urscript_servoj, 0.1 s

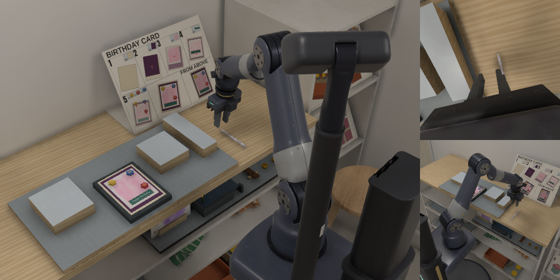R joints 23 39 82 3 52 -22, 529 -188 79, 13 0 -99, -6 -100 0, 28. Torso joints 460. Base. Camera -430 838 1152, 54 -55 -64, -71 -70 0
servoj([0.4025, 0.6734, 1.4354, 0.0600, 0.9103, -0.3807])
rq_move(189)
set_torso([0.460])
set_base([0.000, 0.000, 0.0000])

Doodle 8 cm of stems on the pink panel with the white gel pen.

servoj([0.4435, 0.6834, 1.4239, 0.0674, 0.9055, -0.4248])
